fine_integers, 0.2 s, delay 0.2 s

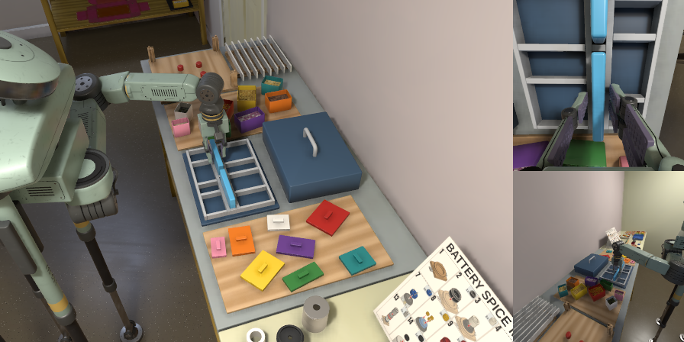R 523 303 63, 0 0 -100, -97 -24 0, 32. Base. Camera 602 -815 1082, 3 71 -70, 100 -5 -1
52311,30251,6259,-24696,19384,-27,3239,0,0,0

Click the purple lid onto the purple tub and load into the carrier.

54420,26877,10775,-25598,18155,-27,3238,2,0,0
